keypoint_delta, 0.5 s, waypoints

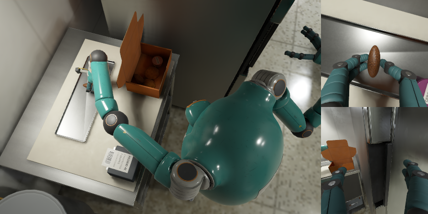R 574 898 674, -77 7 63, 63 0 77, 126, tips 0 -75 146, 12 74 147, -12 74 147. L -327 1151 600, -34 94 -4, 3 6 100, 23, tips 0 19 145, 12 -20 146, -12 -22 146. Base. Camera 1186, 1 92 39, 100 -1 0

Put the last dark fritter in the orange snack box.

R500500500t500500500 L494484506501499484502501517t500493497i500506498m500505499 B500500500
